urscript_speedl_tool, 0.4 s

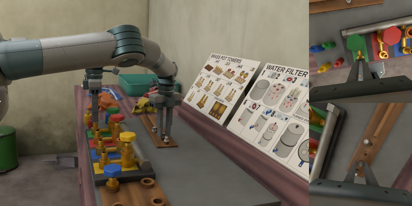R 53 407 1092, 0 100 0, 85 0 52, 28. L -229 355 1098, 0 100 1, 24 1 -97, 13. Base. Camera 1277, 1 25 97, 100 -4 0

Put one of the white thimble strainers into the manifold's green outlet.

speedl(in_tool([0.001, 0.000, 0.000, 0.00, 0.00, 0.00]), a=5) # right
rq_move(237) # right
speedl(in_tool([0.000, 0.000, 0.000, 0.00, 0.00, 0.00]), a=5) # left
rq_move(208) # left
set_base([0.000, 0.000, 0.000])
